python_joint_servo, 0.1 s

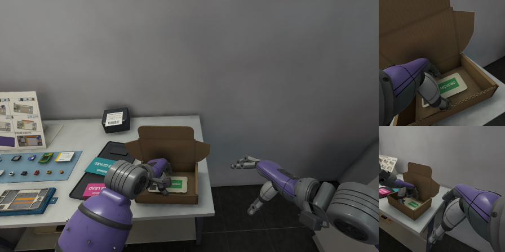R joints 30 62 -24 131 40 -34 47, 439 -139 124, 13 50 -85, 94 20 26, 96, tips 15 -12 123, 21 106 124, 4 106 125, -13 107 122. L joints 40 12 -20 108 12 -73 28, 512 70 21, -1 -26 -96, -100 2 0, 45, tips 15 -7 124, 15 -91 125, 6 -43 71, -11 -42 62. Torso joints 364. Base. Camera 190 0 549, 76 0 -65, 0 -100 0
right.servo_j([0.529, 1.079, -0.418, 2.281, 0.705, -0.596, 0.820])
right.gripper.move(0.096)
right.move_thumb(0.015, -0.012, 0.123)
right.move_index(0.021, 0.106, 0.124)
right.move_middle(0.004, 0.106, 0.125)
right.move_ring(-0.013, 0.107, 0.122)
left.servo_j([0.700, 0.202, -0.352, 1.885, 0.215, -1.267, 0.496])
left.gripper.move(0.045)
left.move_thumb(0.015, -0.007, 0.124)
left.move_index(0.015, -0.091, 0.125)
left.move_middle(0.006, -0.043, 0.071)
left.move_ring(-0.011, -0.042, 0.062)
torso.move(0.364)
base.move(0.000, 0.000, 0.000)

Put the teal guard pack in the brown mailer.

left.servo_j([0.711, 0.202, -0.349, 1.911, 0.219, -1.303, 0.500])
left.gripper.move(0.044)
left.move_thumb(0.015, -0.008, 0.124)
left.move_index(0.015, -0.087, 0.125)
left.move_middle(0.006, -0.044, 0.073)
left.move_ring(-0.010, -0.041, 0.065)
